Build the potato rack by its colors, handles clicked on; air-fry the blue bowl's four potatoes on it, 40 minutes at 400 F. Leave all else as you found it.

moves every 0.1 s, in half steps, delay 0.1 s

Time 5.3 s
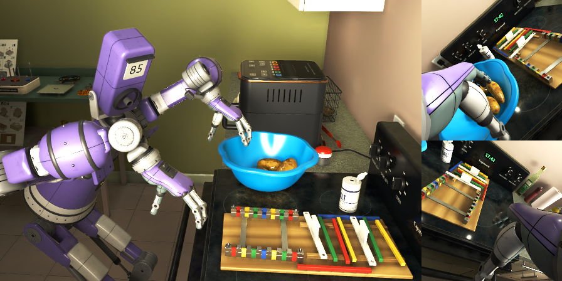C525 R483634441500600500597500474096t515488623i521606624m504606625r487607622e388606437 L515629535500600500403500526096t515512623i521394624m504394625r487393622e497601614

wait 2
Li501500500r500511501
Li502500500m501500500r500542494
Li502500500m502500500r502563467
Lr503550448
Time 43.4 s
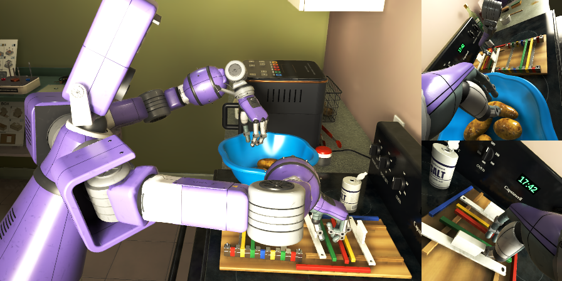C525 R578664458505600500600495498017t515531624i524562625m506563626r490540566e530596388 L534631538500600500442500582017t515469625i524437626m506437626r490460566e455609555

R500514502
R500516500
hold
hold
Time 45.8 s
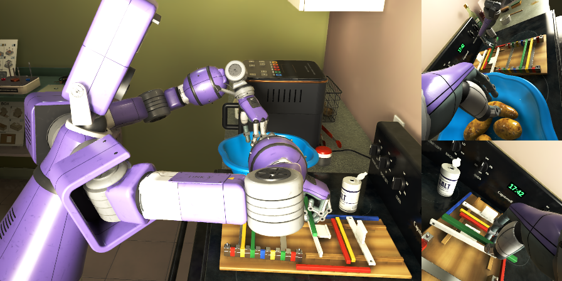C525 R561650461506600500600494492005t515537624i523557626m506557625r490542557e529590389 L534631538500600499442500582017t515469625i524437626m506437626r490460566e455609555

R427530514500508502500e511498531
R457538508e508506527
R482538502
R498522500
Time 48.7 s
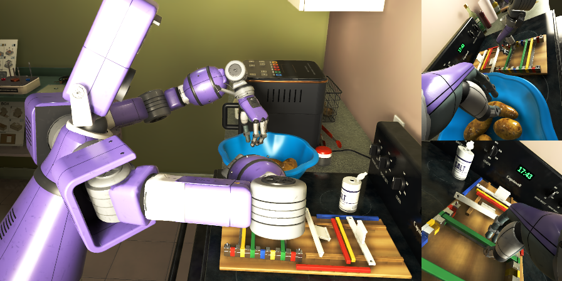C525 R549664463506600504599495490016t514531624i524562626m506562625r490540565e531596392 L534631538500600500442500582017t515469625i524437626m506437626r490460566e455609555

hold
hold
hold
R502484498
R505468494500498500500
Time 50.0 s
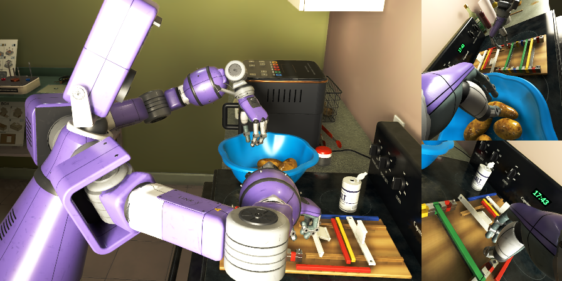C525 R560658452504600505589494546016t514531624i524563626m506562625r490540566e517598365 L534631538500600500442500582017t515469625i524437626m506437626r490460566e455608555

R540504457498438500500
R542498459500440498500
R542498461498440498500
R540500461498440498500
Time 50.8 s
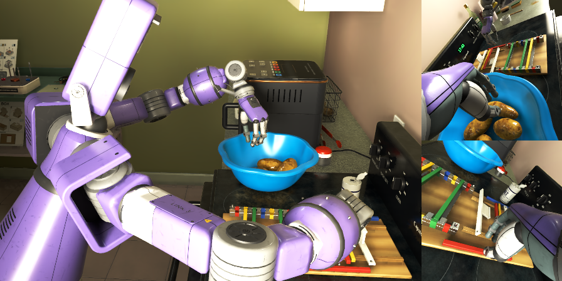C525 R576659435501600505524495597016t514531624i524563626m506562625r490540566e517599365 L534631538500600500442500582017t515469625i524437626m506437626r490460566e455609555

R518520502500472500500
R509528513500488500500
R503522512
hold
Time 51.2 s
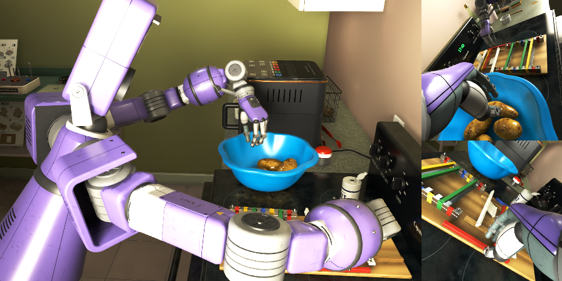C525 R579663436500600506507494600016t514531624i524563626m506562625r490540566e521601370 L534631538500600500442500582017t515469625i524437626m506437626r490460566e455609555

hold
hold
R496510502
R494518501e500498500
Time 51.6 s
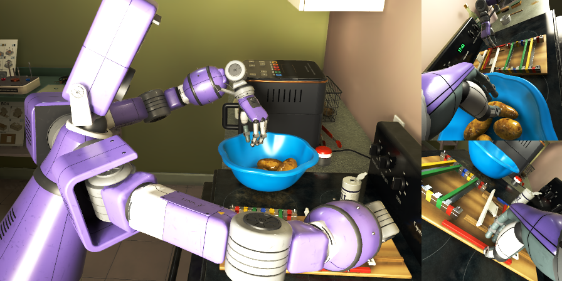C525 R579664436500600506508494600016t514531624i524563626m506562625r490540566e521601370 L534631538500600500442500582017t515469625i524437626m506437626r490460566e455609555

R494522499
R498516500
R498514500
R500508500t501503500i500497500m500497500
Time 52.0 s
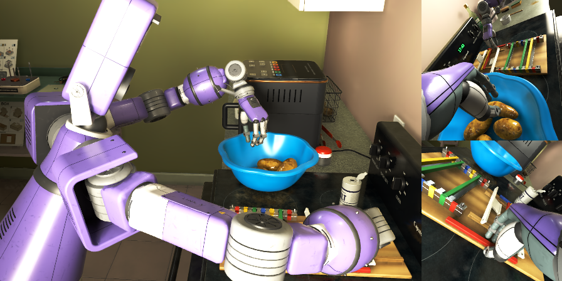C525 R578668436500600505508495600016t515531624i524562626m506562625r490540566e521601370 L534631538500600500442500582017t515469625i524437626m506437626r490460566e455609555

Rt501505500i500494500m500495500
R500502500m500495500
Rt500504500i500494500m500495500
Rt500499500i500493500
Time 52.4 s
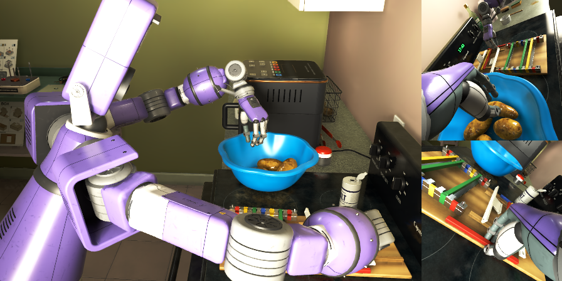C525 R578668436500600506508494600008t515535625i524558626m506558626r490540566e521601370 L534631538500600500442500582017t515469625i524437626m506437626r490460566e455609555

Rt500504499i500497499m500498499
Rt501510497i499496498m500497498r500500498
Rt501516495i498495497m500495497r500500497
Ri498494497r500500497
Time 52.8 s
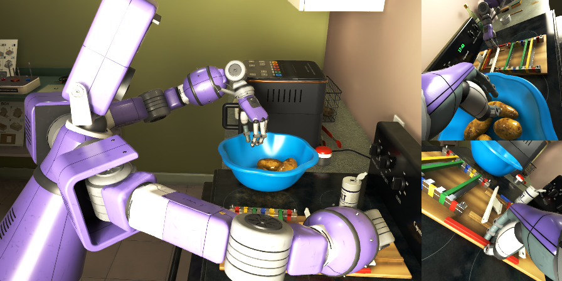C525 R578668436500600506508494600006t515536624i524556626m506557626r490540564e521601370 L534631538500600500442500582017t515469625i524437626m506437626r490460566e455609555

Rt501515495i498492497m499492497r500500497
R502498500r500500497
R502486500
R500468502r500501497
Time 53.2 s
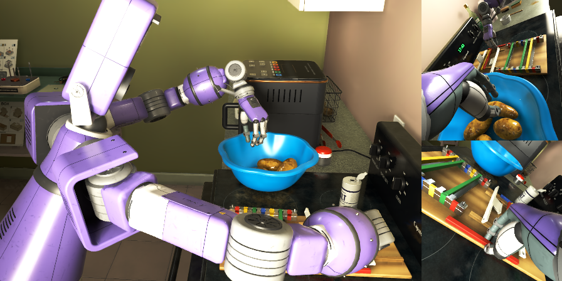C525 R578668436500600505508495600005t515536624i524556626m506556626r490540560e521601370 L534631538500600500442500582017t515469625i524437626m506437626r490460566e455609555

R494446503
R488434505500502500500
R473450514500520500500t502515495r500501498
R458476524498538500500
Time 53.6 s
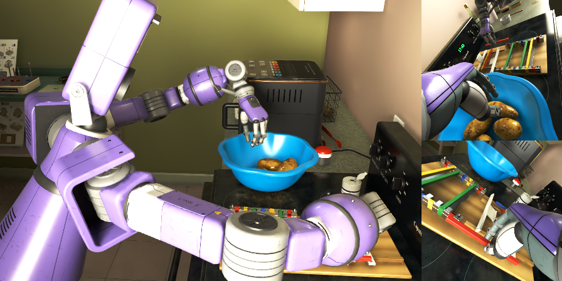C525 R576657437501600505512495599005t515536624i523556626m506556626r490542558e518599367 L534631538500600499442500582017t515469625i524437626m506437626r490460566e455609555

R441496533500550500500
R432498538500554500500r500501499
R428500540502556502500
R428500542502558502500
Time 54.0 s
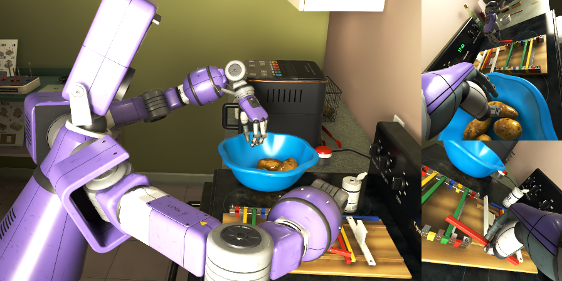C525 R563656445502600503547496588005t515536624i523556626m506556626r490543556e512600359 L534631538500600499442500582017t515469625i524437626m506437626r490460566e455609555

R430500542502558500500
R430498542502556500500e519486518
R428498542502558500500e535476535
R430498542502558500500
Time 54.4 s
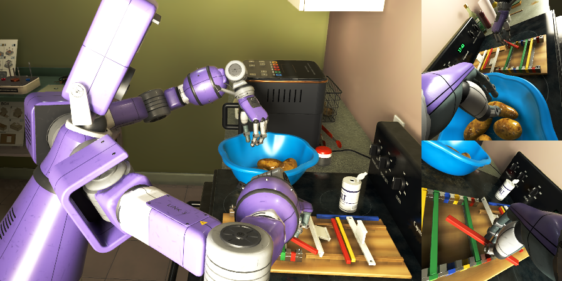C525 R548656453504600503578495563005t515536624i524556626m506556626r490543556e515597362 L534631538500600500442500582017t515469625i524437626m506437626r490460566e455608555

R430500540500558500500
R432498542500556500500
R432500540502556502500e565466628
R430502542502558502500e557468648
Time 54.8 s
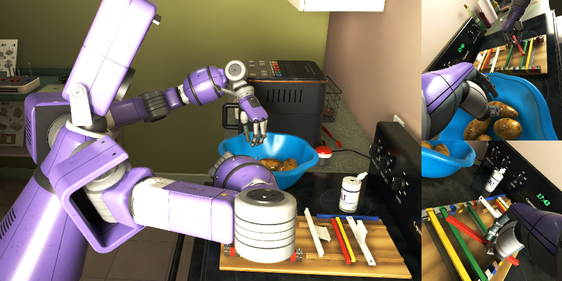C525 R534656461505600502596495528005t515536624i523556626m506556626r490543556e527591382 L534631538500600500442500582017t515469625i524437626m506437626r490460566e455609555

R430500540500556500500e544476660
R437502537500550500500e527488647
R454506526500538500500e512496612
R471510515500524502500e501496574
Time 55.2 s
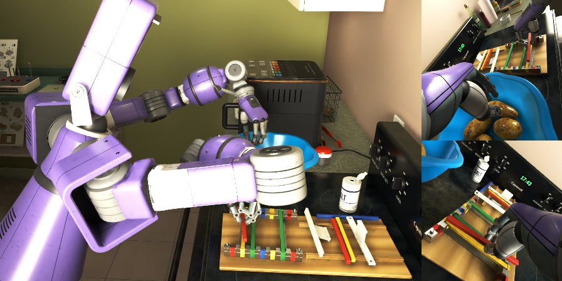C525 R522656469506600500600494494005t515536624i524556626m506556626r490543556e534588411 L534631538500600500442500582017t515469625i524437626m506437626r490460566e455608555

R488510505498512502500
R498500502
hold
hold
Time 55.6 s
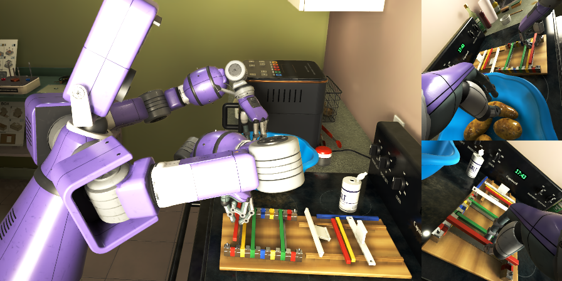C525 R520657469506600499599494488005t515536624i524556626m506556626r490543556e534588415 L534631538500600500442500582017t515469625i524437626m506437626r490460566e455609555

R498508500
R496514500500498502500
R496516500498498502500
R496516500498498500500
R496516500
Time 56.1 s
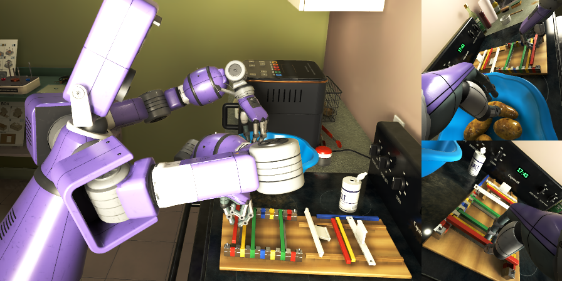C525 R519660469505600498599495489005t515536624i524556626m506556626r490543556e534590416 L534631538500600500442500582017t515469625i524437626m506437626r490460566e455609555

R496514500
R498514500
R500514500t501511496i499494498m500495497
Rt500504499i500498499m500498499
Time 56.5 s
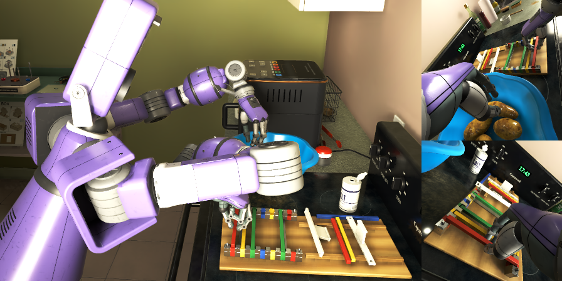C525 R519663469505600498599495490005t515536624i524556626m506556626r490543556e534592417 L534631538500600500442500582017t515469625i524437626m506437626r490460566e455609555

R498502500t500499500i500501500m500501500
Rt500499500i500502500m500502500
R498498500t500499500i500502500m500502500
R498496500t500498500i500502500m500503500
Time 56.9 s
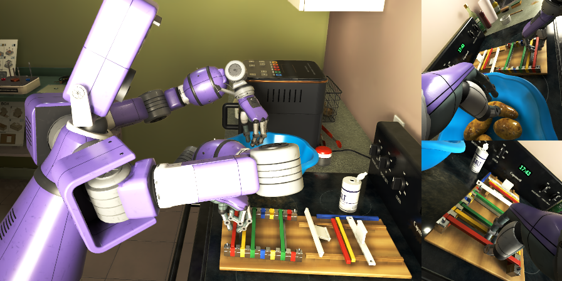C525 R519664469505600498599495490009t515534625i524558626m506558625r490543556e534592418 L534631538500600500442500582017t515469625i524437626m506437626r490460566e455609555

R498494502t500496500i500504500m500504500
R500496502t500498500i500504500m500504500r500499503
Rr500498506
Ri500501500r500497507
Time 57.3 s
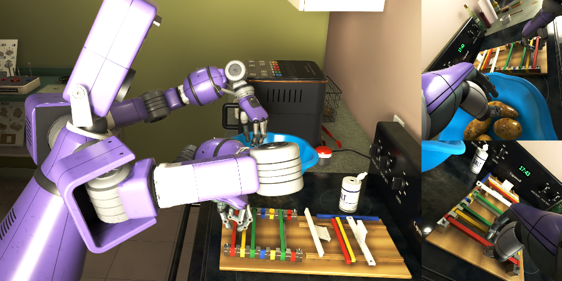C525 R518663469505600498599495490016t515531625i524562626m506562626r490542558e534592418 L534631538500600500442500582017t515469625i524437626m506437626r490460566e455609555

Rr500499505
R500498498r500500504
R500484498
R502466498
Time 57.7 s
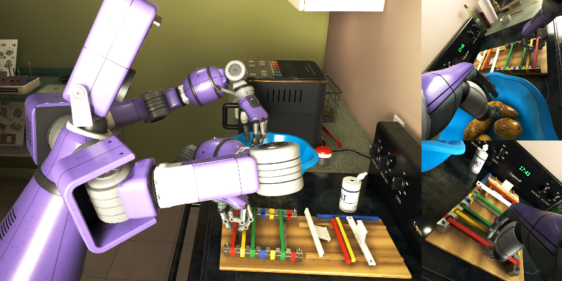C525 R518662469505600498599495490017t515531625i524563626m506563626r490541565e534591417 L534631538500600500442500582017t515469625i524437626m506437626r490460566e455609555

R514448497e492454477
R533438493e483434460
R567454488500498500500e484452434
R592484480e489492419
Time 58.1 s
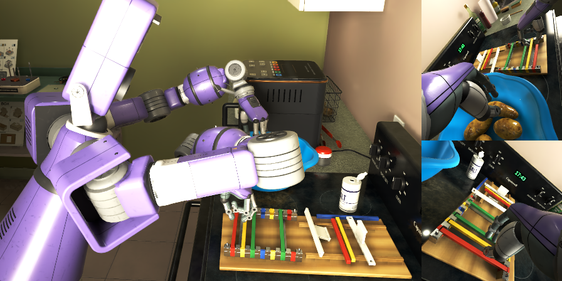C525 R523652468505600499599495490017t515531625i524563626m506563626r490541566e532581409 L534631538500600500442500582017t515469625i524437626m506437626r490460566e455609555

R610498478e493522415
R610500478e492524429
R608500477500498498500
R608498479
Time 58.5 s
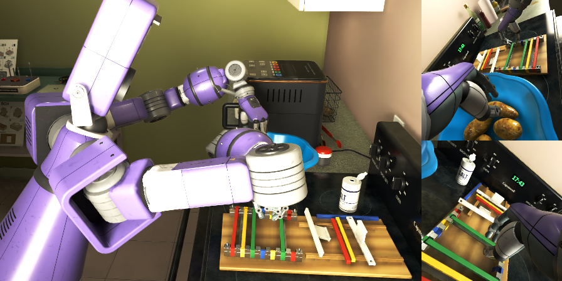C525 R545651464504600498599496491017t515531625i524563626m506563626r490541566e530585394 L534631538500600500442500582017t515469625i524437626m506437626r490460566e455609555

R610500478502498498500
R610500478
R610502478e497508488
R606506479500498498500e500504498
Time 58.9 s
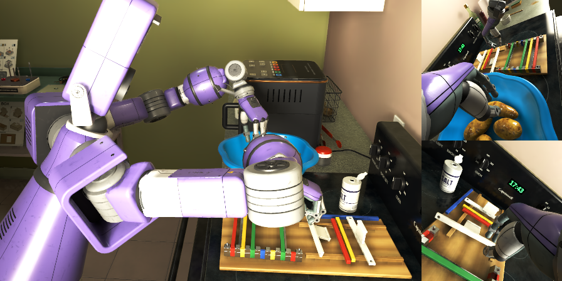C525 R567651459505600499600495492017t515531625i524563626m506563626r490541566e529588388 L534631538500600500442500582017t515469625i524437626m506437626r490460566e455609555

R590524484
R573546488
R547552494
R524542498
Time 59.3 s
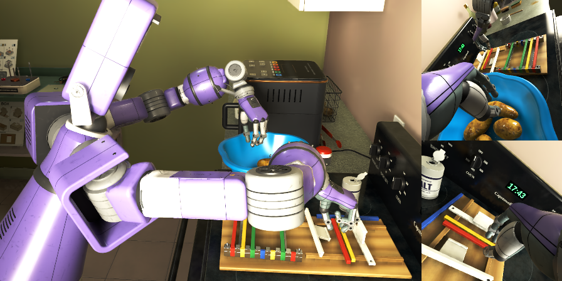C525 R585657456505600499600495493017t515531625i524563626m506563626r490541566e530591390 L534631538500600500442500582017t515469625i524437626m506437626r490460566e455609555

R508524501
R500510502
hold
hold
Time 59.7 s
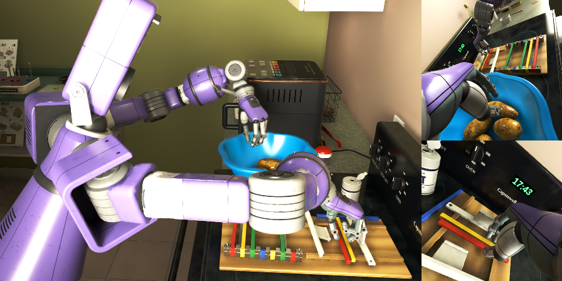C525 R587661456505600500600495493017t515531625i524563626m506563626r490541566e531593391 L534631538500600500442500582017t515469625i524437626m506437626r490460566e455609555

R494508501500498500500
R488516503500496500500
R488518501
R492514501
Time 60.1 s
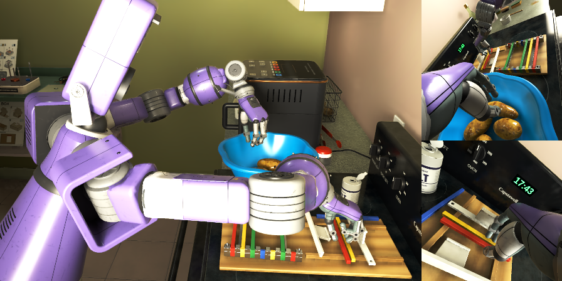C525 R585663456506600500600494495017t515531625i524563626m506563626r490541566e531594390 L534631538500600500442500582017t515469625i524437626m506437626r490460566e455609555

R490508501
R480506502
R476504502
R476502502
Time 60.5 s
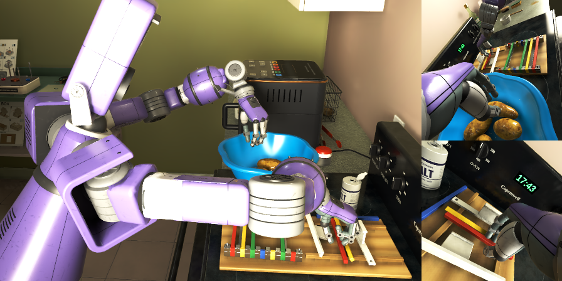C525 R582664456506600500600494495016t515531625i524562626m506563625r490541566e530594390 L534631538500600500442500582017t515469625i524437626m506437626r490460566e455609555

R490500499m501499500
R506502499e500492502
R510508499
R506514501
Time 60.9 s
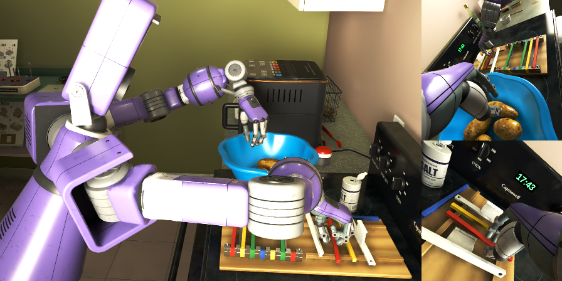C525 R581665456506600500600494495016t515531625i524563626m507562625r490541566e530593390 L534631538500600500442500582017t515469625i524437626m506437626r490460566e455609555

hold
R500504500
hold
Rt500506500i500494500m499494500
hold
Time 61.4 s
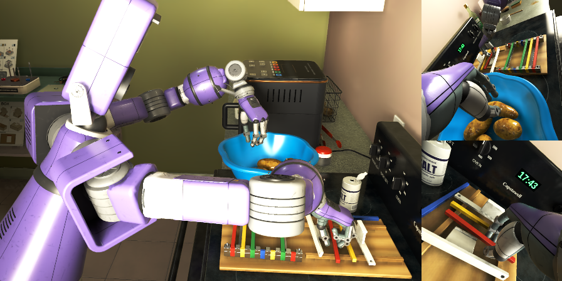C525 R581666456506600500600494495016t515532625i524563626m507562625r490541566e531594390 L534631538500600500442500582017t515469625i524437626m506437626r490460566e455609555

Rt500506500i500493500m500494500
Rt500501500i500498500m500494500
Rt500505498i499496498m500498498
Rt501511496i499494497m500496497r500500498
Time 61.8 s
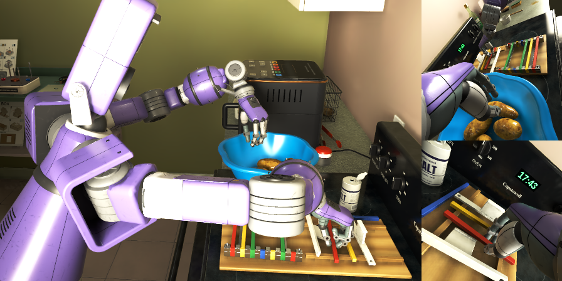C525 R581666456506600500600494494008t515534625i524558626m506556626r490541566e530594390 L534631538500600500442500582017t515469625i524437626m506437626r490460566e455609555

Rt502517494i498493497m500495496r500500497
hold
Rr500500497
Ri499493498m499493497r500500497
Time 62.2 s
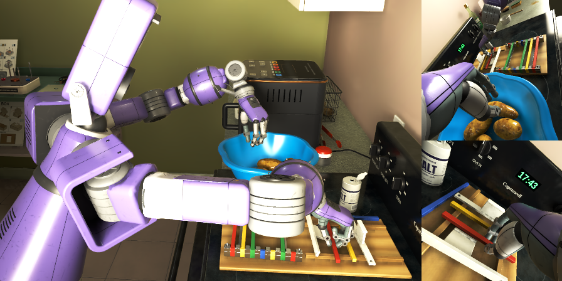C525 R581666456506600500600494494005t515536624i523557625m507556625r490541563e531594390 L534631538500600500442500582017t515469625i524437626m506437626r490460566e455609555

R500492500
R500480500r500501497
R500456500
R500432500
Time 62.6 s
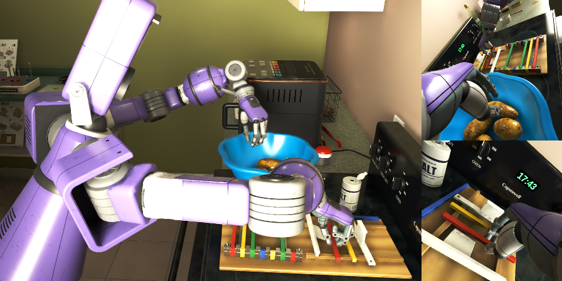C525 R581664456506600500600494494005t515536624i524557626m507556625r490541559e530593389 L534631538500600500442500582017t515469625i524437626m506437626r490460566e455609555

R484428505r500501498
R455442510500504500500e494472495 Le500502500
R426464518500506502500e497478506
R410484524500508502500e501482512
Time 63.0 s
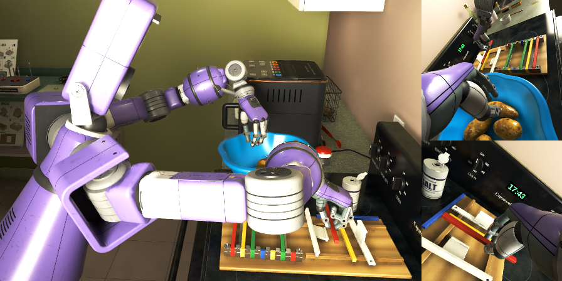C525 R576651458506600500600494493005t515536624i524557626m507556625r490543557e529588388 L534631538500600499442500582017t515469625i524437626m506437626r490460566e455609555

R410506524500506500500e506494523
R422526519500506500500e508498523
R449534514
R475540506
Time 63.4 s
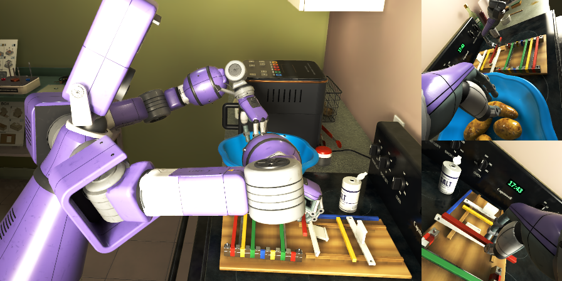C525 R559653462506600500599494489005t515536624i524557626m507556625r490543557e530587392 L534631538500600500442500582017t515469625i524437626m506437626r490460566e455609555

R494530501
hold
hold
hold
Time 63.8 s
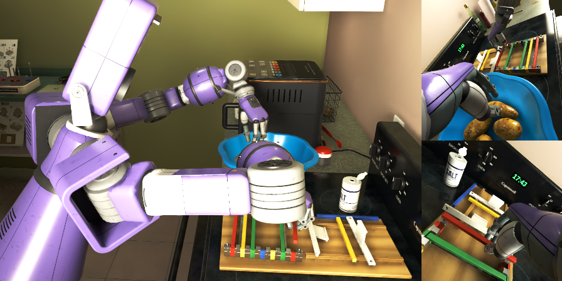C525 R557657462505600500599495488005t515536624i524557626m507556625r490543557e531589393 L534631538500600500442500582017t515469625i524437626m506437626r490460566e455609555

R498506498502498500500
R496514498504496500500
R494518495506494501500
R492518497506494499500
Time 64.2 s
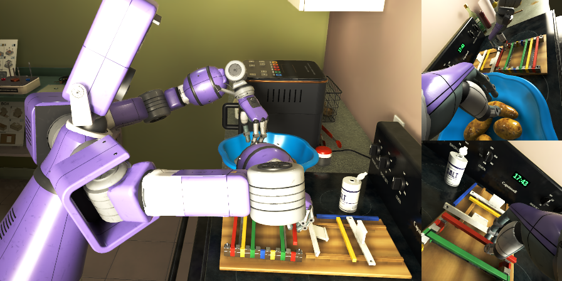C525 R556660462505600502599495491005t515536624i524557626m507556625r490543557e530590391 L534631538500600500442500582017t515469625i524437626m506437626r490460566e455609555

R494518497504496498500
R496516498
R500516500502498500500
R500514500t502511497i499494498m499495498
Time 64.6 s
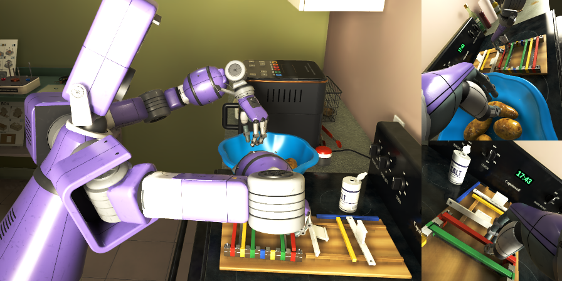C525 R556663462506600504600495492005t515536624i524557626m507556625r490543557e530592390 L534631538500600500442500582017t515469625i524437626m506437626r490460566e455609555

R502510500t501504499i500498499m500498499
Rt500499500i500501500m500501500
Rt500499500i500502500m500502500
Rt500499500i500502500m500502500
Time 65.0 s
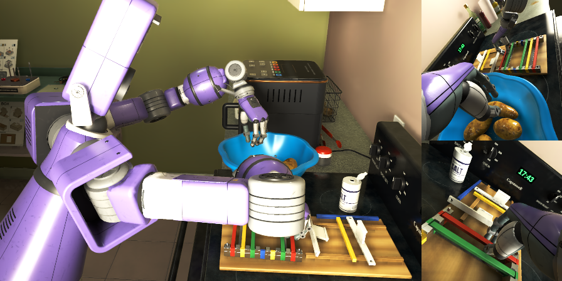C525 R556664462506600505600495493008t515534625i524558626m506557625r490543557e530593390 L534631538500600500442500582017t515469625i524437626m506437626r490460566e455609555

Rt500498500i500503500m500503500
Rt500497499i500504500m500504500
Rt500496499
hold
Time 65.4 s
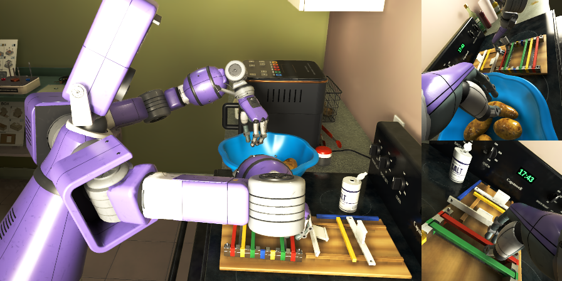C525 R556664462506600505600495493013t515533624i524562626m506561625r490543557e530593390 L534631538500600500442500582017t515469625i524437626m506437626r490460566e455609555

Rt500496500
Rt500496501
R500500500
R500498500t500495502
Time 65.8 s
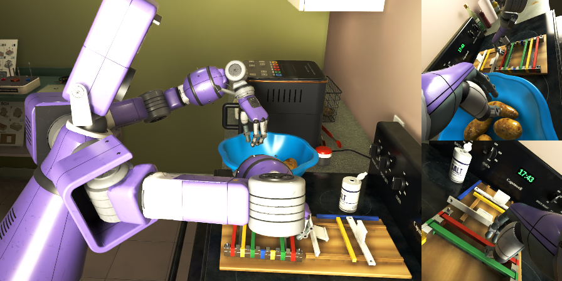C525 R556664462506600505600495493015t515532623i524563626m506562625r490543557e530593390 L534631538500600500442500582017t515469625i524437626m506437626r490460566e455609555

R500496500
R500494500
Rt500496501
hold
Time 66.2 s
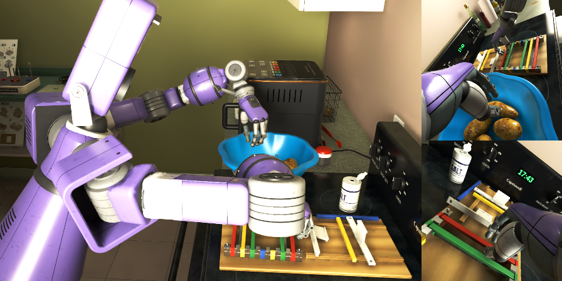C525 R556663462506600505600495493017t515531624i524563626m506562625r490543557e530593389 L534631538500600500442500582017t515469625i524437626m506437626r490460566e455609555

hold
hold
R500488500
R504478498
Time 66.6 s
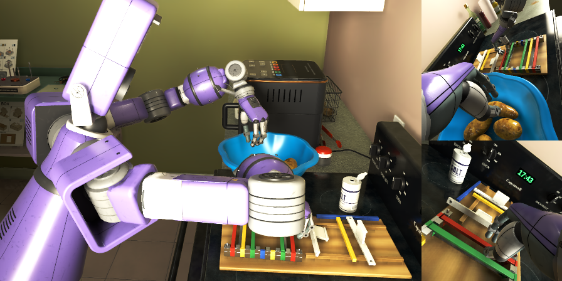C525 R556663462506600505600495493017t515531624i524563626m506562625r490543557e530593389 L534631538500600500442500582017t515469625i524437626m506437626r490460566e455609555

R517478493498500498500
R529490489496502496500t500502500r500499504e498490498
R539496487497502494500t500503499r500498506
R541498488497500492500t500503499r500498507
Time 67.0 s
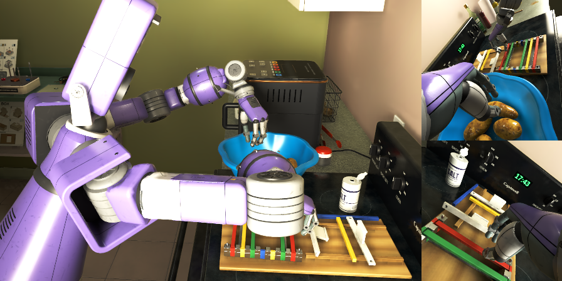C525 R560660460508600503599493492019t515529625i524563626m506562625r490542559e529591388 L534631538500600500442500582017t515469625i524437626m506437626r490460566e455609555

R541498486495500492500r500499505
R539498487497500494500r500500503
R539500487497500494500r500500502
R537500489497500494500
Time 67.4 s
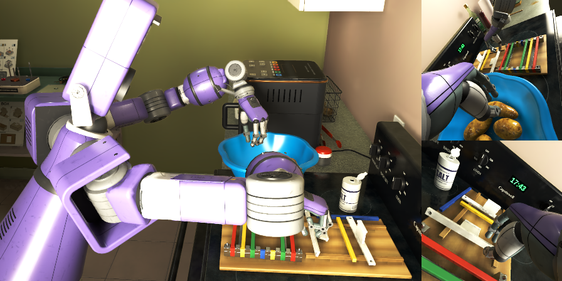C525 R569659457512599501599488493016t515531624i524563626m506562625r490540565e529592387 L534631538500600500442500582017t515469625i524437626m506437626r490460566e455609555

R525504492497500494500
R514506495
R506510499
R502510500
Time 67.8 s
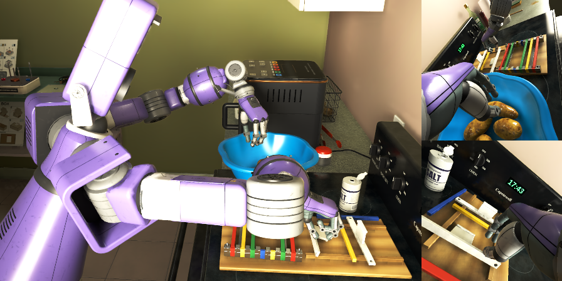C525 R574661456516599499599484493016t515531624i524563626m506562625r490540566e529592387 L534631538500600500442500582017t515469625i524437626m506437626r490460566e455609555

hold
hold
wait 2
R498502500t500500501
R496502500
